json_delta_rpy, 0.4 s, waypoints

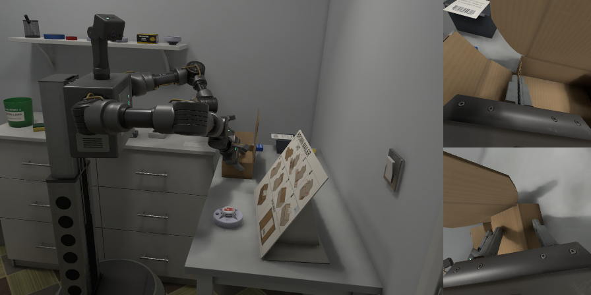R 616 -67 81, 53 53 -66, -14 -72 -68, 64. L 651 153 56, 80 -15 -58, -18 -98 0, 2. Base. Camera 415 -1417 628, 8 94 -34, 100 -7 4

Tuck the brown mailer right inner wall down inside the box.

{"right": {"position": {"x": 1.3, "y": 4.4, "z": -10.2}, "rotation": {"roll": -16.8, "pitch": 3.2, "yaw": -0.7}, "grip": 0.47}, "left": {"position": {"x": -0.5, "y": -1.4, "z": -3.6}, "rotation": {"roll": -0.1, "pitch": 0.1, "yaw": -0.5}, "grip": 0.00}, "base": {"forward": 0.1, "left": 0.0, "turn_left": 0.0}}
